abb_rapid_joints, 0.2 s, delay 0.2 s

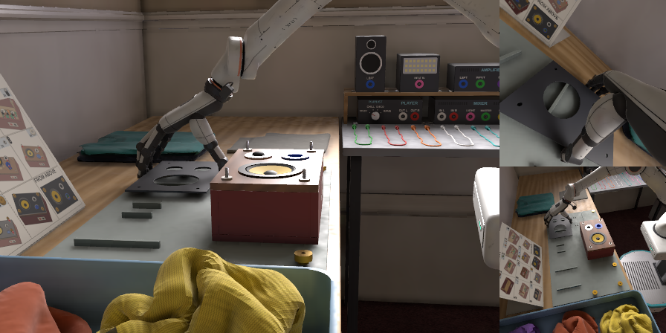R joints 22 48 77 33 31 -73, 792 -216 22, 2 -5 -100, 99 17 1, 136, tips 23 -26 169, 30 161 170, 6 160 171, -18 160 168, -39 150 144. Torso joints 450. Base. Camera 257 999 347, 29 -93 -23, -96 -29 -2
MoveAbsJ [22.5,48.1,77.0,32.8,30.8,-73.3], vmax, fine, tool0;
g_MoveTo 136.3;
Set_thumb [22.8,-25.5,169.2];
Set_index [29.7,160.9,169.8];
Set_middle [5.6,160.2,171.5];
Set_ring [-17.8,159.6,168.1];
Set_little [-39.5,149.9,144.0];
Set_torso [450.2];
Set_base [0.0,0.0,0.0];

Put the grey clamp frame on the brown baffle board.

MoveAbsJ [22.4,46.5,77.0,30.3,32.2,-71.2], vmax, fine, tool0;
Set_thumb [19.6,-6.9,173.5];
Set_index [29.6,147.0,174.3];
Set_middle [5.7,151.8,173.5];
Set_ring [-17.6,153.0,170.4];
Set_little [-39.7,152.0,143.3];
Set_base [-0.1,-0.3,0.0];
